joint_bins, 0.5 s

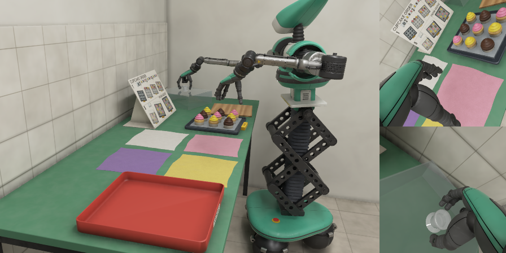R joints 68 42 -43 43 52 -56 8, 676 -489 115, 0 0 -100, 96 -27 0, 60, tips 15 9 124, 24 84 126, 7 84 125, -10 40 66, -21 39 60. L joints 83 101 -74 116 114 -62 -35, 396 370 234, -1 1 -100, -70 72 1, 96, tips 15 12 123, 21 -106 124, 4 -106 125, -13 -107 122, -28 -104 102. Torso joints 278. Base. Camera 490 1905 585, 6 -95 -30, -100 -7 2

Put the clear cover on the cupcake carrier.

127 128 128 127 128 129 128 142 128 132 128 128 124 128 128 125 128 128 128 128 128 128 128 128 128 128 128 128 128 128 255 128 128 128 128 128 128 128 128 128 128 128 128 128 128 128 128 128 128 128
